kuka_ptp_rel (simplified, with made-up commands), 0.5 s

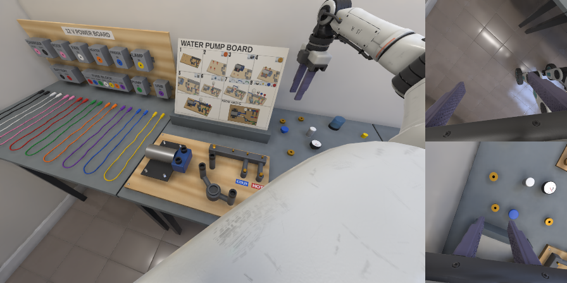R joints 96 78 -85 61 -94 100 108, 408 -646 167, 0 1 -100, -82 57 1, 47. L joints 146 85 -118 112 -74 114 -150, 330 431 270, 0 0 -100, 0 -100 0, 128. Torso joints 395. Base. Head -34 49. Camera 135 -43 510, 54 -37 -76, -56 -83 0

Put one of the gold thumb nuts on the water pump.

R: PTP_REL {A1 -13.49, A2 -0.60, A3 -3.56, A4 -1.21, A5 5.90, A6 -16.05, A7 -0.25}
L: PTP_REL {A1 -0.03, A2 0.05, A3 -0.03, A4 -0.05, A5 -0.06, A6 -0.03, A7 -0.10}
